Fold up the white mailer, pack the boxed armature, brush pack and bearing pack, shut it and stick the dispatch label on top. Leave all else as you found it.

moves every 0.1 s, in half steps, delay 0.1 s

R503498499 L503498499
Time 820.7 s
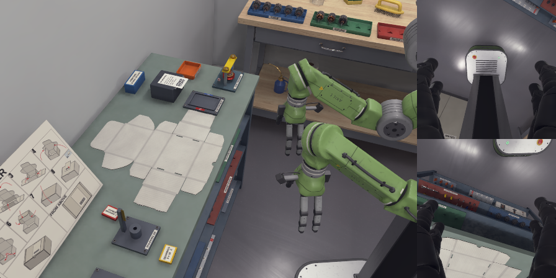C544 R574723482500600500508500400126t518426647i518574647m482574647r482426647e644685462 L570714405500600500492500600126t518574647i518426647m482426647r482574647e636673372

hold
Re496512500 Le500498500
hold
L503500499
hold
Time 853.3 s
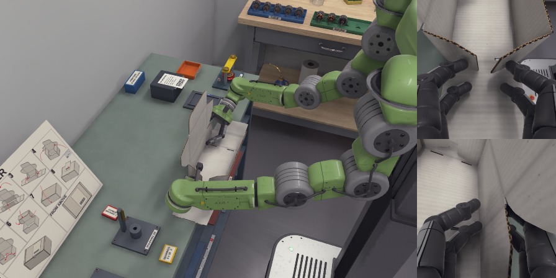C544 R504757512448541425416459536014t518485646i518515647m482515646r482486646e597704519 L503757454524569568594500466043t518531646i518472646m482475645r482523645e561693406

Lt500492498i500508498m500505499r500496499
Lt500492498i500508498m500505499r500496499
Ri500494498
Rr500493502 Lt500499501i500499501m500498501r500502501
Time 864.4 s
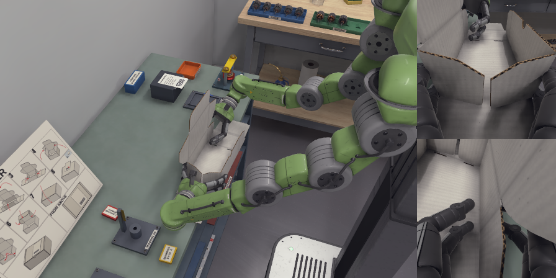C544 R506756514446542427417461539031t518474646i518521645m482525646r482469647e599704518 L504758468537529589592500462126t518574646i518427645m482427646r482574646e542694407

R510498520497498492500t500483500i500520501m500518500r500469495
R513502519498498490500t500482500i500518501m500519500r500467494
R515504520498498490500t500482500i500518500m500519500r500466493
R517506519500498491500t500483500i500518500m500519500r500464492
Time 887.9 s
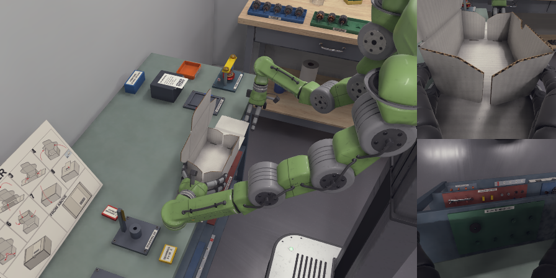C544 R558778564494598483464482409126t518399627i518602629m482601629r482398629e613707517 L504758469536528589593500462126t518572646i518427645m482426645r482573646e544695407

R491480476
R493462477m500503498
R495442482
R493426481m500503498 Li500518505m500534507r500472506
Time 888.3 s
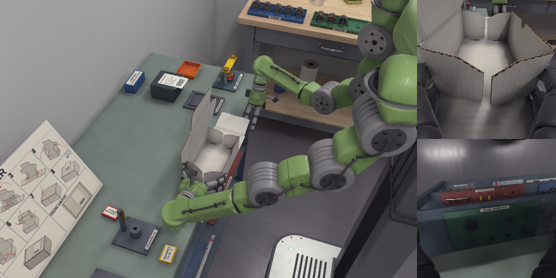C544 R556771561494598484464482408126t518399627i518602629m482603628r482398629e614706514 L504758469536528589593500462126t518572646i518427645m482426646r482573646e544695407

R491416476
R489416466m500501499
R485422457m500500499
R482436454
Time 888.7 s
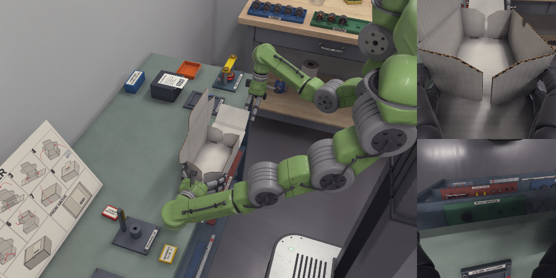C544 R554756556494599484464483408126t518399627i518602629m482603628r482398629e614702512 L504758469536528589593500462126t518573646i518426644m482426646r482573646e544695407

R483452457
R490472471 Li500517504m500535506
hold
R508520520m500504497
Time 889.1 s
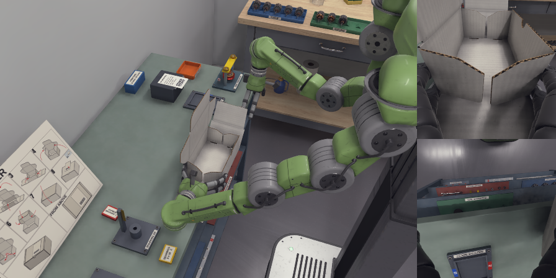C544 R551746547494599484464483408126t518399627i518602629m482601630r482398629e614698510 L504758468536528589593500462126t518573646i518428645m482426646r482573646e544695407

R520544547500500500500m500504496
R523556559505500498500 Li501516504
R517556563510500498500m500503497
R496540556512500497500
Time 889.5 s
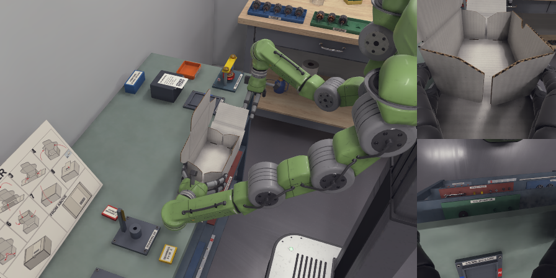C544 R554755557495599485464485408126t518399627i518602629m482601630r482398629e613702514 L504758469536528589593500462126t518573646i518428645m482426646r482573646e544696407

R471522546511500496500m500502498 Lt499486504i501515504m501536506r501472506
R453506533507500499500m500501499
R449498524
R467496513
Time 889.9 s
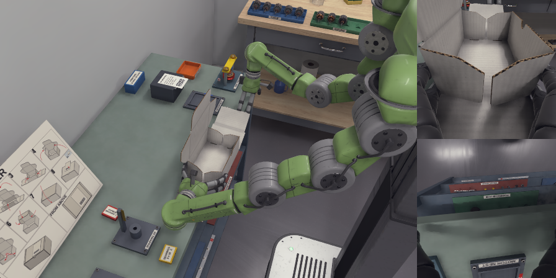C544 R547760566497599490464490407126t518399627i518602629m482601629r482398629e604700521 L504758469536529589593500462126t518573646i518428645m482427646r482573646e545696407

R490496502m500501499
Li501514504m501537506r501472506
hold
hold
